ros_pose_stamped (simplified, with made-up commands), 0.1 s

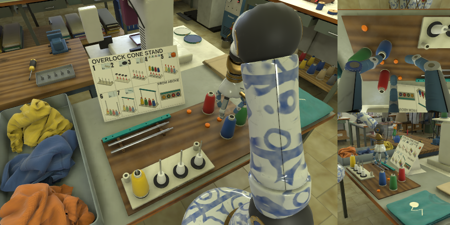R 440 -208 174, 0 1 -100, 51 86 1, 58, tips 0 -37 147, 32 18 147, -32 19 147. Base. Camera 28 261 732, 63 -33 -70, -47 -88 -1
pose: {position: {x: 0.4395, y: -0.2080, z: 0.1745}, orientation: {x: -0.265, y: -0.964, z: -0.003, w: 0.003}}
gripper: {position: 0.0581}
thumb: {thumb_x: 0.0000, thumb_y: -0.0370, thumb_z: 0.1470}
index: {index_x: 0.0320, index_y: 0.0184, index_z: 0.1467}
middle: {middle_x: -0.0324, middle_y: 0.0186, middle_z: 0.1472}
base: {forward: 0.0000, left: 0.0000, turn_left: 0.000}

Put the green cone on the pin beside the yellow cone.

pose: {position: {x: 0.4486, y: -0.2612, z: 0.1692}, orientation: {x: -0.265, y: -0.964, z: -0.001, w: 0.000}}
gripper: {position: 0.0580}
index: {index_x: 0.0322, index_y: 0.0187, index_z: 0.1467}
middle: {middle_x: -0.0328, middle_y: 0.0190, middle_z: 0.1471}
base: {forward: 0.0000, left: -0.0001, turn_left: 0.000}
